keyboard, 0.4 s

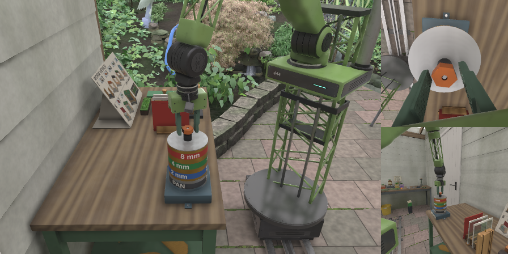R -10 484 807, 0 100 0, -95 0 -32, 47. Base. Camera 1499, 0 50 87, 100 0 0

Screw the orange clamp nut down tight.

> q35
